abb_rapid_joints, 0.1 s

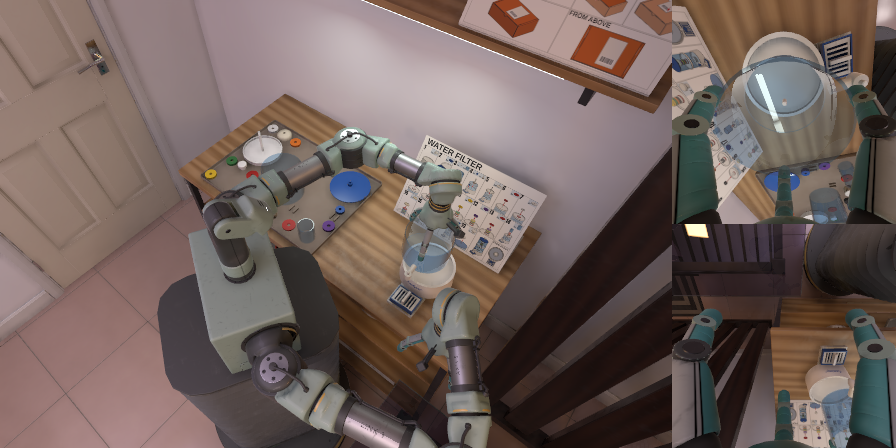R joints 100 54 -84 122 -120 122 117, 403 -250 238, 0 0 -100, 0 100 0, 142, tips 0 -82 147, 71 41 147, -71 41 147. L joints 95 18 -89 77 -124 115 -115, 569 79 198, 0 0 -100, -72 -69 0, 142, tips 0 82 146, 69 -39 147, -70 -40 147. Torso joints 342. Base. Camera 68 -513 1268, 19 56 -81, 94 -35 -2
T_ROB_R: MoveAbsJ [99.5,54.1,-83.8,122.5,-120.2,122.3,117.3], vmax, fine, tool0;
T_ROB_R: g_MoveTo 142.1;
T_ROB_R: Set_thumb [0.0,-81.8,146.7];
T_ROB_R: Set_index [70.7,40.8,146.7];
T_ROB_R: Set_middle [-70.7,40.8,146.7];
T_ROB_L: MoveAbsJ [95.0,18.2,-88.9,77.2,-124.3,114.8,-115.3], vmax, fine, tool0;
T_ROB_L: g_MoveTo 142.1;
T_ROB_L: Set_thumb [0.0,81.8,146.3];
T_ROB_L: Set_index [68.9,-39.0,146.9];
T_ROB_L: Set_middle [-69.9,-39.8,146.6];
Set_torso [341.9];
Set_base [0.0,0.0,0.0];

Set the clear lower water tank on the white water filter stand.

T_ROB_R: MoveAbsJ [99.5,54.1,-83.8,122.5,-120.1,122.3,117.4], vmax, fine, tool0;
T_ROB_L: MoveAbsJ [93.7,14.3,-89.3,72.7,-123.9,112.6,-118.1], vmax, fine, tool0;
T_ROB_L: g_MoveTo 129.9;
T_ROB_L: Set_thumb [0.0,64.2,151.2];
T_ROB_L: Set_index [44.8,-24.1,152.8];
T_ROB_L: Set_middle [-47.9,-26.9,152.6];
Set_base [0.1,-0.1,0.0];
